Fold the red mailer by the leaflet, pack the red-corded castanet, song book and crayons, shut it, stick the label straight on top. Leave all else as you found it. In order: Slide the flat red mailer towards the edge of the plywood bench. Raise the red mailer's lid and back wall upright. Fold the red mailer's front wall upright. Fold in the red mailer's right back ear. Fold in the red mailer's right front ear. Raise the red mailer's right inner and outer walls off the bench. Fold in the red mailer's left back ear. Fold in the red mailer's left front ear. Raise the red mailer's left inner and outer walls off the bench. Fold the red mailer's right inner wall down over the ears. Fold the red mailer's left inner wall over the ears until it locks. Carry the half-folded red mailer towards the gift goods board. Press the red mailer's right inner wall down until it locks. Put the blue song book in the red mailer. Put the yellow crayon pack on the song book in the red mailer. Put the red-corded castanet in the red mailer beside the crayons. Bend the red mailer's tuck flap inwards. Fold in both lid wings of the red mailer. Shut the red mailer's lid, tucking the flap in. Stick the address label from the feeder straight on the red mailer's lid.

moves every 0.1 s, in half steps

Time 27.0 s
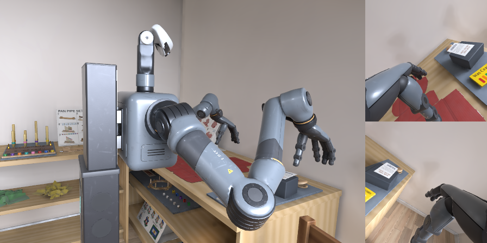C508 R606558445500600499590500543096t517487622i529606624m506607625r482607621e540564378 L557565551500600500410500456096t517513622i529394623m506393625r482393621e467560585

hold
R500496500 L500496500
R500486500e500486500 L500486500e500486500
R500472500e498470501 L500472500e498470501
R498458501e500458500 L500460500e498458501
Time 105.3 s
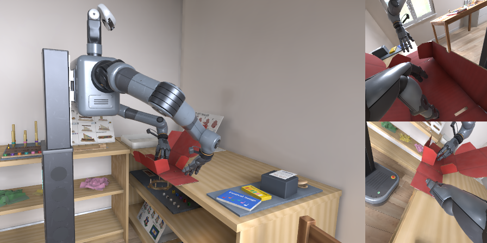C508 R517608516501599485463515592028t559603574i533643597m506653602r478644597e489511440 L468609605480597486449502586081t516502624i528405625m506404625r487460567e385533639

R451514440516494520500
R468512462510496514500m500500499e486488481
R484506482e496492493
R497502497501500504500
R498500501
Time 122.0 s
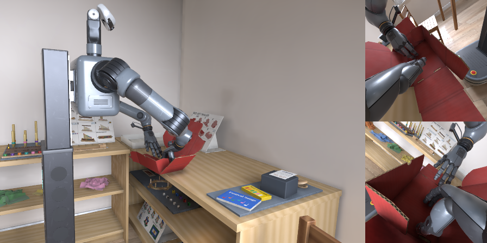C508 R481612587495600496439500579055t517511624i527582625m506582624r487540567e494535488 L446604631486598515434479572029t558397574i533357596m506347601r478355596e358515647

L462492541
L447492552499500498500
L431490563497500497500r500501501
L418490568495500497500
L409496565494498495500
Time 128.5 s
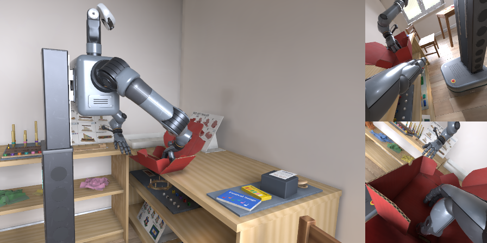C508 R481612587495600496439500579055t517511624i527582625m506582624r487540567e494534488 L391613644490599486430502572028t558397574i533358596m506347601r478356597e340494643

L449574499489500493500
L485582505491500492500
L514568512492500494500
L532540522
L536510529
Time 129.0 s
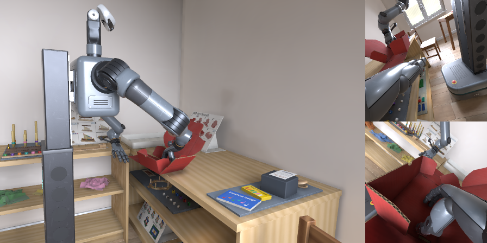C508 R481612587495600496439500579054t517511624i527582625m506582624r487540567e494535488 L391628647495598479431511571028t558397574i533358596m506347601r478356597e342514640

L535492527
L525478522
L514462511
L505450503
L506442498499500498500e490446507
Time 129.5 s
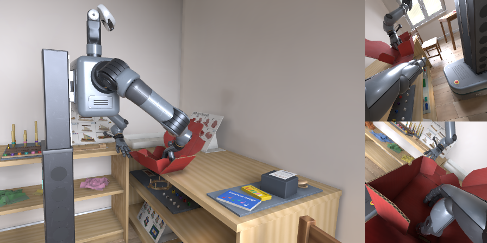C508 R481612587495600496439500579054t517511624i527582625m506582624r487540567e494535488 L396621651495598480431511571028t558397574i533358596m506347601r478356597e343510642

L512436492497500497500e494444508
L519432486495500497500
L525432478495500497500m500501500
Rm500502502 L533432469
L539434463500500500500
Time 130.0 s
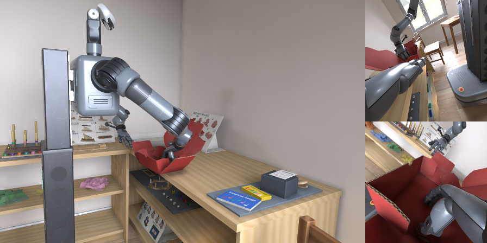C508 R481612587495600496439500579054t517511624i527582625m506582625r487540567e494534488 L402601644497598478431514571028t558397574i533358596m506348602r478356598e341494643

L542440458501500502500
L545446455503500503500m500499499
L548452452506498505500m500499499
L550458451507498508500m500499500r500498498
L550464450507500508500r500498498
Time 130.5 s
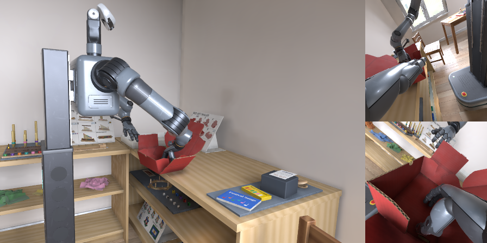C508 R482612587495600496439500580055t517511624i527582625m506583625r487540567e494534488 L413588632492598483431506572028t558397574i533358596m506347601r478356598e343481643

Rm500502501 L548476450507500508500m500500501r500498498
L546486451506498507500r500498497
L545494455r500498497
Rm500501501 L538502461502498501500m500500499
L532506467m500499499
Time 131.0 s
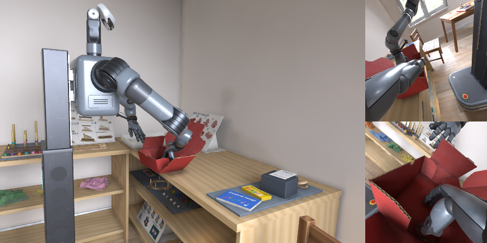C508 R482612587495600496440500580055t517511624i527582625m506583625r487540567e494534488 L423585619487598488431500572028t558397574i533358596m506347601r478357598e344485645

L522506477m500500499
Rm500501501 L514504485m500500501
hold
L502500506m500499499
L493498517r500497497
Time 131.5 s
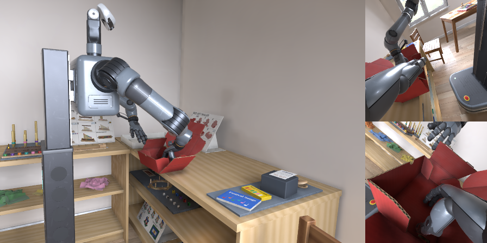C508 R482612587495600496440500580055t517511624i527582625m506583624r487540567e494534488 L425586617488599488431500572028t558397574i533358596m506348603r478356597e345488645

L482494530m500497496
Rm500500502 L472488546m500499498
L465484558502498499500r500498497
L463478565505498496500r500498497
L472468565508502491500
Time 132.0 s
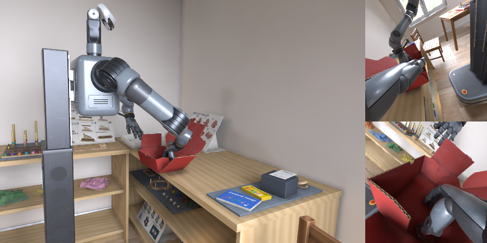C508 R482612587495600496440500580055t517511624i527582625m506582624r487540567e494534488 L417581630490599491431500573028t558397574i533358596m506348602r478354594e344476643

L487456560513506488500m500499499r500500499
L516448547513508488500m500499499r500501502
L552448526512510490500r500502503
L580458501509508495500m500499499
L596474479506506498500r500502502
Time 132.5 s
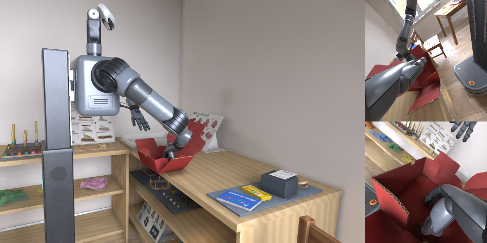C508 R482612587495600496440500580055t517511624i527582625m506583625r487540567e494534488 L428569637498600501437498578028t558397574i533358596m506347601r478355597e345469642

Rm500500501 L600488464502504501500e514606533
L596502452
L579508451
L553510461
L530508476
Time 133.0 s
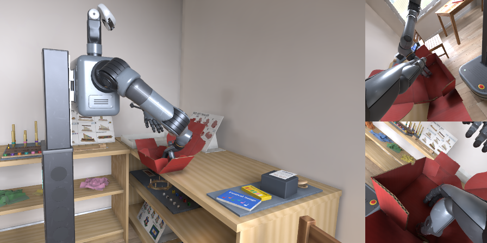C508 R482612587495600496439500580055t517511624i527582625m506583625r487540567e494535488 L448570626497600502438497579028t558397574i533358596m506347601r478356597e352494648

L512504490
Rm500500501
hold
hold
Lt503502501i500501502m500501501
Lt518519512i499509511m500507507r501508508
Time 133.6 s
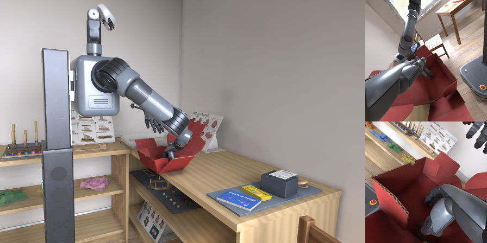C508 R482612587495600496439500580055t517511624i527582625m506582625r487540567e494535488 L449570626498600502438497579028t559397574i533358596m506347601r478356597e353496649

Lt521547530i497522520m500519516r505547523
Lt500576544i496531523m500534520r508590505
Lt457591540i497524516m500535517r508591467
Lt441574522i498516508r504556448
Lt457544505m500514503
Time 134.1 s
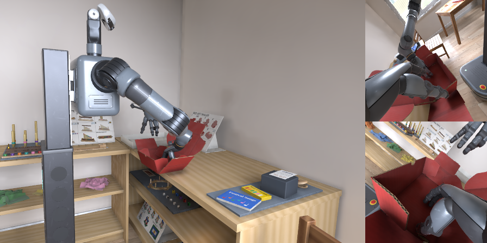C508 R482612587495600496439500580055t517511624i527582625m506582625r487540567e494535488 L449570626498600502438497579088t542493625i529390622m506386624r487458582e353496649

Lt481521496
Lt490508497r500500496
L501504496t493502499i500501500m500502499
L498510486500502500500r500500499
Rm500500501 L494516475499506498500t498496501m500501500
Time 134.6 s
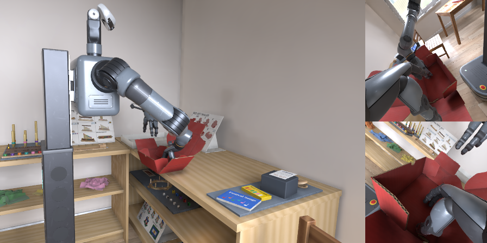C508 R482612587495600496439500580055t517511624i527582625m506582625r487540567e494535488 L449571625498600502438497579096t518512622i529395624m506394625r487459567e353496648

L492522465499508498500i500502501m500503500
L490526459498508499500t500495501i499506501m500506500
L489528455498508499500
L482528455498506499500t500495500i499506500m500506500
L475524451499504498500t500494501i500501500m500502500
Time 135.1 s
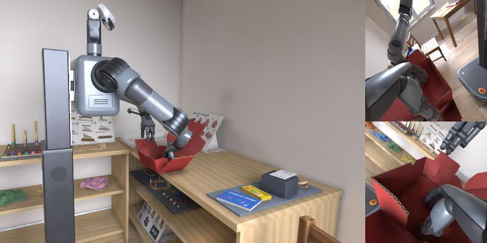C508 R482612587495600496439500580055t517511624i527582625m506582624r487540567e494535488 L446578614499600501444499583088t517506623i528402625m506400624r487460567e352500648

L466522450499502498500t500484502i500506502m500507501r500500498
L457520448t500496500i500504500m500505500r500501500
L461518455t500497499m500505500r500500501
L471514465i500500499m500504500r500500501
L479514473i500503500
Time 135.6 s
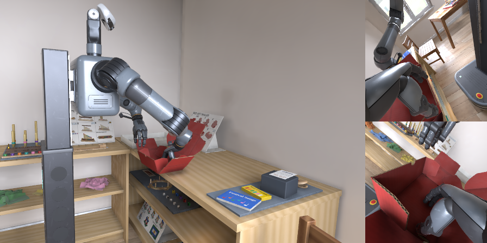C508 R482612587495600496439500580055t517511624i527582625m506583624r487540567e494535488 L436583601500600501445500584074t517497623i528407625m506407625r487460567e347499646

L484514474t500493500m500504500r500500499e468548478
L487524479t500497500i500502500r500501500e463576467
L492540486t500497501i500503500m500504500r500500501e479568473
Rm500499501 L502550491t500498500i500503500m500504500r500500501
L507554494t500497500i500504500m500505500
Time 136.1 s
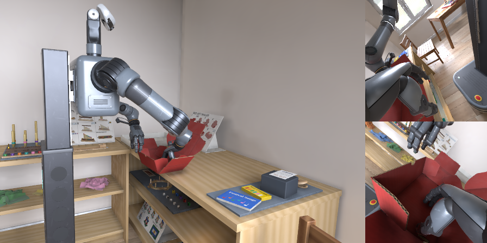C508 R482612587495600496440500580055t517511624i527582625m506582624r487540567e494535488 L433590596500600500445500584066t517494624i527410625m506412625r487460567e342513640

L511544501t500497500i500504500
L514528506t500498500m500503500
L521514513i500504500
L525504515t500492500i500502500m500504500r500500498
L529500519t500484499i500506500m500508499r500500497
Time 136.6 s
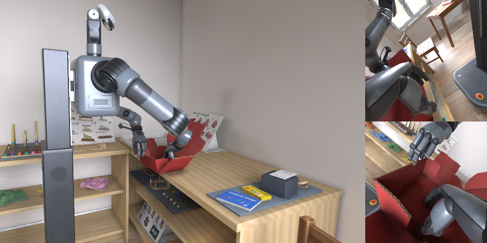C508 R482612587495600496439500580055t517511624i527582625m506582624r487540567e494535488 L438598598500600500445500584056t517489624i527416625m506418625r487460567e346520640

L529500519t501477497i499509499m500511498r500500497
L524500516t500504500i500501500m500499500r500500501
L519500513m500495501
L511500509m500492501
Lm500493501
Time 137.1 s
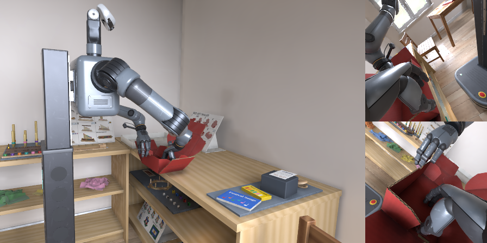C508 R482612587495600496440500580054t517511624i527582625m506582624r487540567e494535488 L442598601500600500446500584047t517484624i527419625m506422624r487460566e349522640

L502498499
Rm500501502 L494494495m500495501
Rm500502502 L488480495m500495500
L482464497m500499500
L485458500m500502500
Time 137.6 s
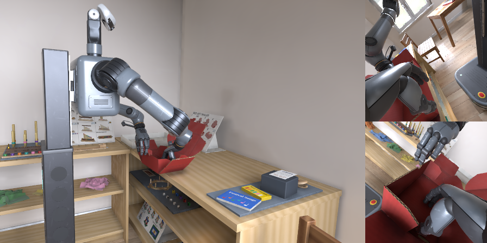C508 R482612587495600496439500580054t517511624i527582625m506581625r487540567e494535488 L440594601500600501445500584055t517488624i527418625m506415625r487460567e347518641

Rm500503501 L493460504m500503500
L510472518499502502500m500503500
L528486531497506505500t500501500
L550490554498508507500
L566488572496512507500
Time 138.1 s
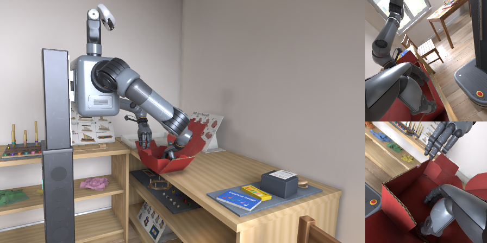C508 R482612587495600496440500580054t517511624i527582625m506582624r487540567e494535488 L443587606498600500447499585053t517488624i527418625m506418625r487460567e351516644

Rm500503502 L575484584494514508500
L578482585495516510500i500499500m500499500
L577484583497516509500
L577484583497514509500t500499500i500501500m500501500
L565490570498512507500
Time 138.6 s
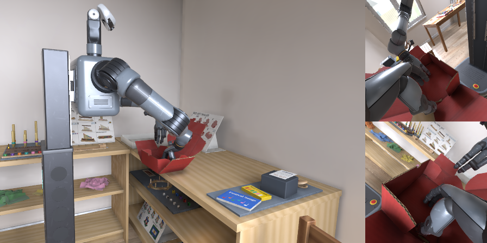C508 R482612587495600496440500580054t517511624i527582625m506581625r487540567e494535488 L464582630489599496461500592054t517489624i527418625m506418625r487460567e376522646

Rm500504502 L547502551499508504500i500501500
L523516527499504504500t500498500
L504526507501502502500t500490499i500504499m500505498r500500499
L493532496t500497500i500503500m500504500r500500501
Rm500505501 L492534494t500496500i500505500m500505500r500500501
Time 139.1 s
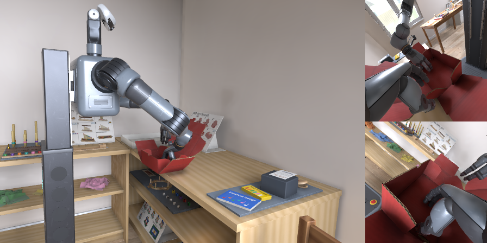C508 R482612587495600496439500580054t517511624i527582625m506582625r487540567e494535488 L470586636486599495465500594044t517482623i526422624m506422624r487460566e386524645

L491534492t500497500i500505500m500504500r500500501
L491534492i500505500m500505500
L489534491t500497500i500505500m500505500
L489536491t500497500i500505500m500504500
L489530493t500497500i500505500m500504500
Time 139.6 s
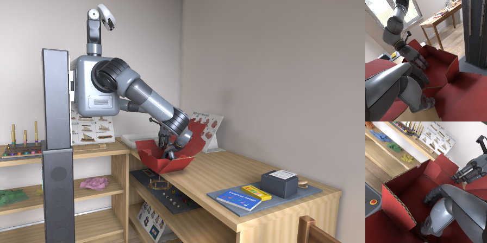C508 R482612587495600496440500580055t517511624i527582625m506582624r487540567e494535488 L467595633487599495465500594034t517479623i526429625m506429624r487460567e384528643

L492522494t500497500
L497512497m500501500r500500499
L499506498t501490499i500505499m500505499r500500498
Rm500505502 Lt500498500i500499500m500501500r500500499
Lt500495499i500503499m500503499
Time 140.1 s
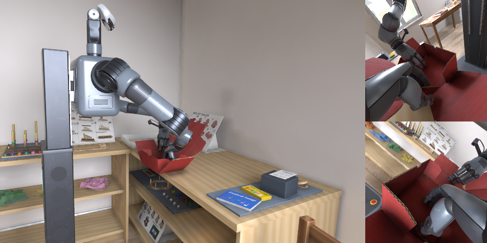C508 R482612587495600496440500580055t517511624i527582625m506582624r487540567e494535488 L466599632487599495465500594021t518472623i525434624m506434624r487460566e384529643

Lt499503501i500499501m500499501r500500501
L501500502t500498500i500501500m500501500
Lt501487497i500506499m500506498r500500498
Lt500498500i500503500m500503500r500500501
Rm500505503 Lt500498500m500501500r500500501
Lt500492498i500505499m500504499r500500499
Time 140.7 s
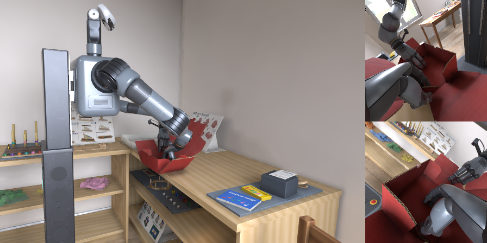C508 R482612587495600496440500580055t517511624i527582625m506582624r487540567e494535488 L466599632487599495465500594014t517468623i525437624m506437624r487460567e384529643

Lt500501501i500501500m500501501r500499500
Lt500495499i500504499m500503499r500500499
Lt499506502i500498501m500498501r500500501
Lt500503501m500500501
Lt500499501i500503501m500503501
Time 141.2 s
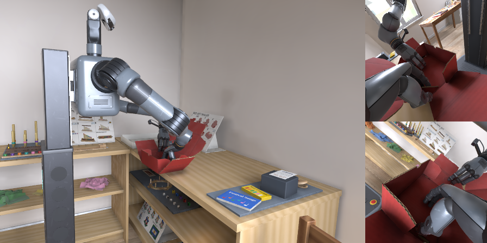C508 R482612587495600496440500580054t517511624i527582625m506582625r487540567e494535488 L466599632487599495465500594012t517467623i525438625m506438624r487460566e384529643

Rm500506501
Lt500496500i499506500m500505500
Lt500496500i499506500m500505500
Lt500496500i499506500m500505500
Lt500498499i500504499m500501499
